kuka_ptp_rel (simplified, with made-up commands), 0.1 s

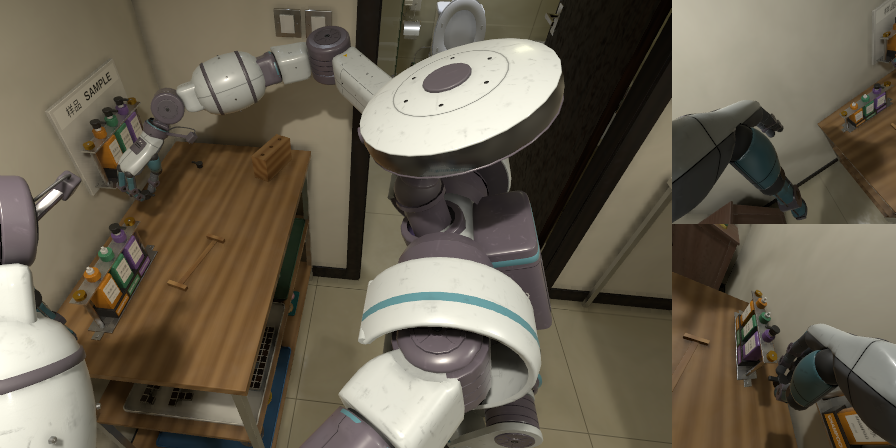R joints 127 52 -111 86 114 -39 -39, 852 -262 1015, 18 -3 -98, 51 86 7, 15, tips 22 41 153, 33 77 155, 8 75 155. L joints 99 57 -30 121 72 -113 46, 608 307 1306, 0 0 -100, -100 0 0, 119, tips 21 14 152, 30 -130 154, 6 -130 154. Torso joints 457. Base. Camera 157 497 1761, 14 -70 -70, -98 -20 1

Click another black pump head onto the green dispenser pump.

R: PTP_REL {A1 0.43, A2 -1.70, A3 0.14, A4 0.03, A5 0.23, A6 -0.01, A7 0.39}
R: GRIP(0.2)
L: PTP_REL {A1 0.10, A2 -0.06, A3 0.01, A4 -0.04, A5 0.00, A6 -0.08, A7 -0.01}
